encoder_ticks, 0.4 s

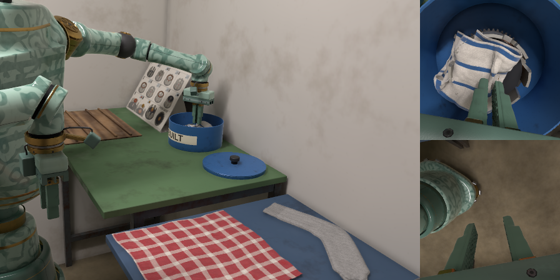R joints 85 66 -91 143 110 -105 66, 301 -240 137, 0 0 -100, 71 -71 0, 36. L joints 58 80 -63 71 115 -93 -87, 407 620 91, 0 0 -100, -97 26 0, 8. Torso joints 341. Base. Camera 711 -893 537, -15 93 -32, 98 18 7
3012,2800,1011,3680,3304,857,2794,36,2713,2953,1335,2858,3357,986,1063,8,341,0,0,2048

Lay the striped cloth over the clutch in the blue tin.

3012,2800,1011,3679,3304,857,2794,36,2723,2970,1342,2874,3372,960,1075,8,341,0,0,2048
